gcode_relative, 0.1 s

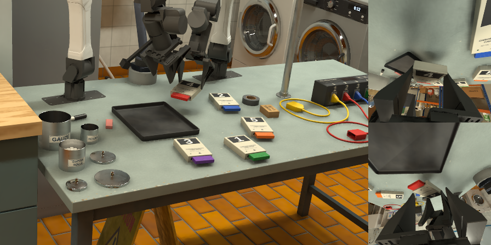R 294 -135 130, -9 52 -85, -99 -13 2, 72. L 270 3 80, 30 -42 -86, 81 58 -1, 70. Camera 1700 -1182 714, -71 59 -38, 60 79 10

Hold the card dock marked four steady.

T1 G91 G1 X-0.4 Y0.1 Z-1.6 A0.0 B0.2 C-0.1 S72.0
T2 G91 G1 X1.0 Y-2.5 Z2.2 A0.0 B0.0 C-3.9 S59.9
